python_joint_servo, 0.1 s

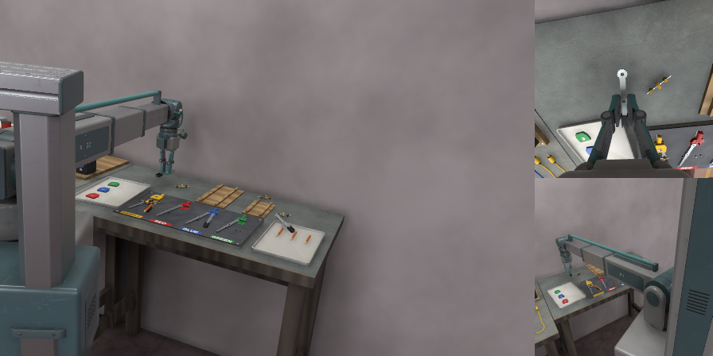R joints 16 88 188 188 0 -88 15, 852 -230 58, -1 0 -100, -51 -86 0, 10. Torso joints 606. Base. Camera -797 -334 607, 94 -16 -31, -12 -98 13
arm.servo_j([0.279, 1.535, 0.188, 0.188, 0.000, -1.540, 0.260])
arm.gripper.move(0.010)
torso.move(0.606)
base.move(0.000, 0.000, 0.000)

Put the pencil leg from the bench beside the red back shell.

arm.servo_j([0.321, 1.536, 0.160, 0.160, 0.000, -1.542, 0.156])
arm.gripper.move(0.008)
